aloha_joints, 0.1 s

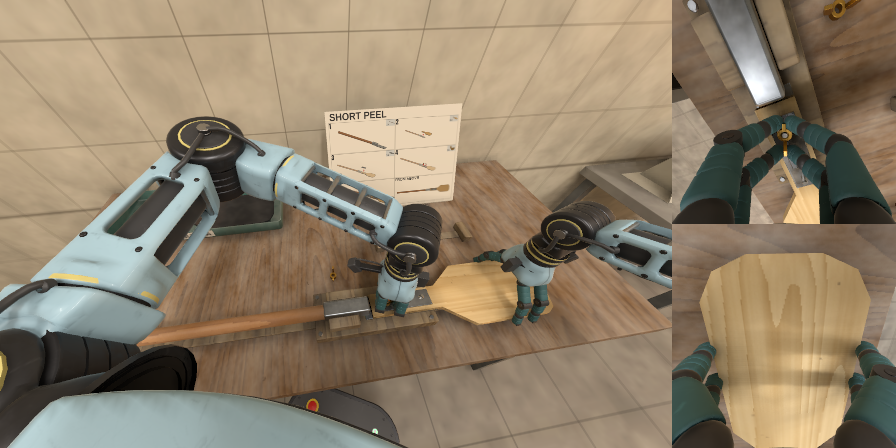R joints 105 57 -120 103 -86 71 18, 470 -280 861, 0 0 -100, -90 -43 0, 112, tips 19 -74 125, 19 77 124, -19 78 123, -19 -75 125. L joints 97 14 -102 110 -87 77 99, 346 -26 890, 0 0 -100, 100 8 0, 0, tips 19 8 130, 19 -8 131, -19 -6 131, -19 10 131. Torso joints 660. Base. Head 17 49. Camera 127 22 1358, 63 20 -75, 30 -96 0
[1.689, 0.238, -1.788, 1.913, -1.525, 1.353, 1.733, 0.00, 0.019, 0.008, 0.130, 0.019, -0.008, 0.131, -0.019, -0.006, 0.131, -0.019, 0.010, 0.131, 1.830, 1.001, -2.096, 1.796, -1.503, 1.244, 0.308, 1.00, 0.019, -0.074, 0.125, 0.019, 0.077, 0.124, -0.019, 0.078, 0.123, -0.019, -0.075, 0.125, 0.660, 0.000, 0.000, 0.000, 0.301, 0.852]

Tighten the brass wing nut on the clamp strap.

[1.689, 0.240, -1.788, 1.908, -1.524, 1.353, 1.726, 0.00, 0.019, -0.016, 0.116, 0.019, 0.027, 0.106, -0.019, 0.027, 0.105, -0.019, -0.026, 0.106, 1.826, 1.003, -2.097, 1.797, -1.505, 1.237, 0.309, 1.00, 0.018, -0.042, 0.133, 0.019, 0.036, 0.134, -0.019, 0.034, 0.133, -0.019, -0.049, 0.132, 0.660, 0.000, 0.000, 0.000, 0.301, 0.852]
